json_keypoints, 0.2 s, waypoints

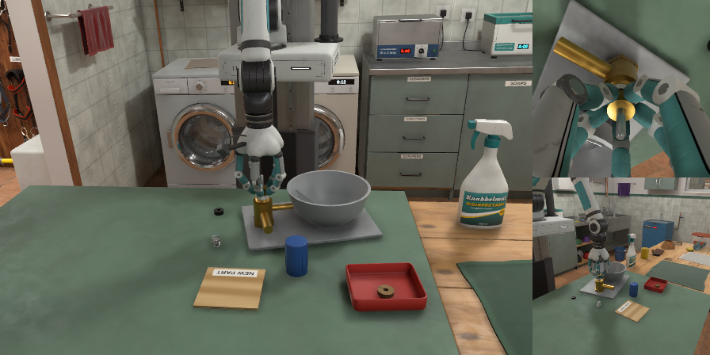R 518 96 107, 1 0 -100, -100 2 -1, 21, tips 0 -18 146, 17 -6 146, 11 15 146, -11 15 146, -18 -6 146. Base. Camera 1451 334 568, -89 -22 -41, -22 98 -4
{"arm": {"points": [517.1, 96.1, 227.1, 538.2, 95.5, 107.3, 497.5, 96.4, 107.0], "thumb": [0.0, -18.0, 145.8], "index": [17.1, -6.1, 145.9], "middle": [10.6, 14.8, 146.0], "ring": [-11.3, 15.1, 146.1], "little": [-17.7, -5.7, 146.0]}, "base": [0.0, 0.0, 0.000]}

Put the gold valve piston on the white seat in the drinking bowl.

{"arm": {"points": [517.8, 96.2, 228.0, 540.7, 94.6, 108.0, 495.5, 96.1, 107.9], "thumb": [0.0, -20.0, 146.1], "index": [19.6, -6.4, 146.4], "middle": [12.3, 17.0, 146.4], "ring": [-12.7, 17.5, 146.5], "little": [-20.1, -6.3, 146.4]}, "base": [-0.1, 0.0, 0.000]}
